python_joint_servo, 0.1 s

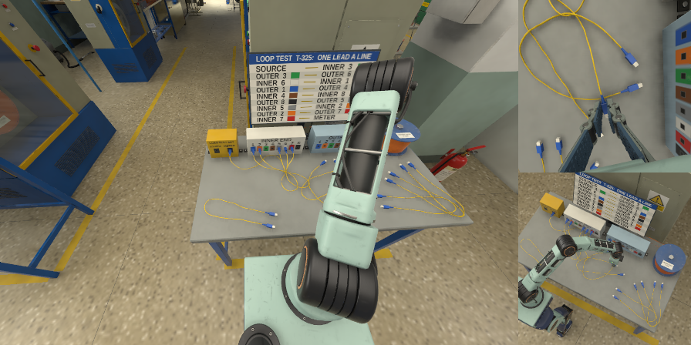R joints 20 53 -23 82 25 50 32, 507 -333 56, 0 0 -100, 99 12 0, 12. Torso joints 422. Base. Camera -5 131 701, 61 -3 -79, -5 -100 0
arm.servo_j([0.348, 0.928, -0.410, 1.432, 0.431, 0.865, 0.560])
arm.gripper.move(0.012)
torso.move(0.422)
base.move(0.000, 0.000, 0.000)

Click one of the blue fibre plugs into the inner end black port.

arm.servo_j([0.306, 0.843, -0.363, 1.460, 0.341, 0.894, 0.377])
arm.gripper.move(0.006)
